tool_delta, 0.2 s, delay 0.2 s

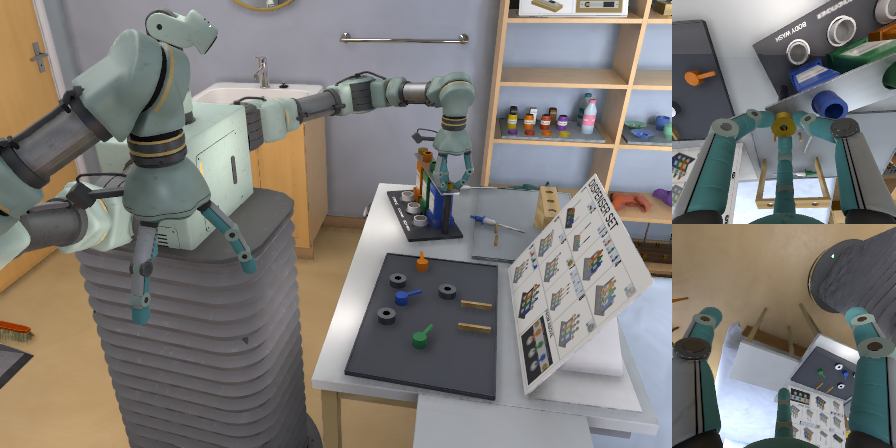R -198 362 561, 0 100 0, 30 0 95, 142, tips 0 -82 147, 71 41 147, -71 41 147. L 279 579 1298, 0 100 -1, -20 0 98, 23, tips 0 19 146, 17 -11 146, -18 -9 146. Base. Camera 1537, -1 47 88, 100 2 0

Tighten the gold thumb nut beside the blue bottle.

R500500500t500500500 L500500500500500620485t500488494i487510493m516507492 B500500500
